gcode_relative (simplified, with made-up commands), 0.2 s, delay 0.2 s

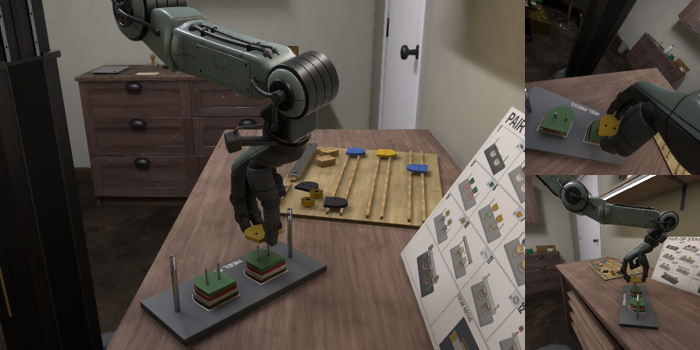R 525 -231 93, 7 -4 -100, -67 73 -8, 45, tips 19 24 149, 31 87 150, 8 87 149, -13 52 67. Base. Camera 737 -924 452, -27 90 -35, 96 28 -2

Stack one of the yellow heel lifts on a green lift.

G91 G1 X0.2 Y0.1 Z-0.6 A0.0 B0.0 C0.0 S30.2
